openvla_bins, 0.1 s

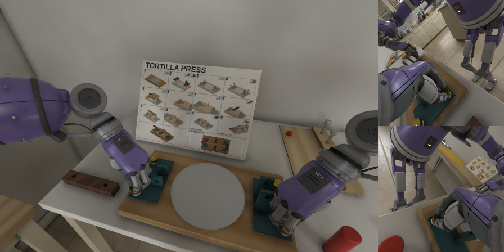R 210 201 356, 0 81 59, -94 20 -27, 10, tips 15 34 124, 24 59 125, 6 59 125, -10 40 66. L -139 146 434, 0 80 60, -84 -33 43, 9, tips 16 -35 124, 23 -60 125, 6 -58 124, -10 -41 66. Base. Camera 445, 0 -81 -59

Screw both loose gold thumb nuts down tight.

128 127 128 127 135 133 33 128 128 128 128 128 128 128 128 128 128 128 128 128 127 127 128 164 155 0 128 126 127 128 129 128 128 129 128 128 128 128 128 128 128
